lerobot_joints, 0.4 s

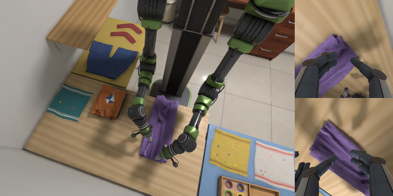R joints -7 7 99 33 -69 138, 567 -90 109, 9 14 -99, -67 -72 -16, 31, tips 0 -25 146, 12 24 146, -12 23 146. L joints -12 19 81 34 -56 139, 654 25 105, 15 -19 -97, 68 -69 25, 32, tips 0 25 146, 12 -24 146, -12 -23 147. Torso joints 628. Base. Camera 727 -52 1081, -39 -11 -91, -30 95 1
{"right_j1.pos": -6.6, "right_j2.pos": 6.6, "right_j3.pos": 99.2, "right_j4.pos": 33.3, "right_j5.pos": -68.6, "right_j6.pos": 138.3, "right_grip.pos": 25, "right_thumb_x.pos": 0.0, "right_thumb_y.pos": -24.7, "right_thumb_z.pos": 145.7, "right_index_x.pos": 11.5, "right_index_y.pos": 23.8, "right_index_z.pos": 146.2, "right_middle_x.pos": -11.5, "right_middle_y.pos": 23.5, "right_middle_z.pos": 146.2, "left_j1.pos": -11.9, "left_j2.pos": 18.6, "left_j3.pos": 80.8, "left_j4.pos": 34.2, "left_j5.pos": -55.9, "left_j6.pos": 138.6, "left_grip.pos": 25, "left_thumb_x.pos": 0.0, "left_thumb_y.pos": 25.2, "left_thumb_z.pos": 145.7, "left_index_x.pos": 11.5, "left_index_y.pos": -23.8, "left_index_z.pos": 146.5, "left_middle_x.pos": -11.5, "left_middle_y.pos": -23.4, "left_middle_z.pos": 146.7, "t1.pos": 628.0, "forward.pos": 0.0, "left.pos": 0.0, "turn_left.pos": 0.0}

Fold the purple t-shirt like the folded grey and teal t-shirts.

{"right_j1.pos": -7.5, "right_j2.pos": 12.8, "right_j3.pos": 89.7, "right_j4.pos": 27.8, "right_j5.pos": -60.4, "right_j6.pos": 147.0, "right_grip.pos": 25, "right_thumb_x.pos": 0.0, "right_thumb_y.pos": -24.7, "right_thumb_z.pos": 145.0, "right_index_x.pos": 11.5, "right_index_y.pos": 24.1, "right_index_z.pos": 146.2, "right_middle_x.pos": -11.5, "right_middle_y.pos": 24.5, "right_middle_z.pos": 146.4, "left_j1.pos": -12.4, "left_j2.pos": 18.9, "left_j3.pos": 80.6, "left_j4.pos": 25.8, "left_j5.pos": -53.7, "left_j6.pos": 149.9, "left_grip.pos": 25, "left_thumb_x.pos": 0.0, "left_thumb_y.pos": 24.7, "left_thumb_z.pos": 145.0, "left_index_x.pos": 11.5, "left_index_y.pos": -24.0, "left_index_z.pos": 146.3, "left_middle_x.pos": -11.5, "left_middle_y.pos": -23.4, "left_middle_z.pos": 146.5, "t1.pos": 628.0, "forward.pos": 0.0, "left.pos": 0.0, "turn_left.pos": 0.0}
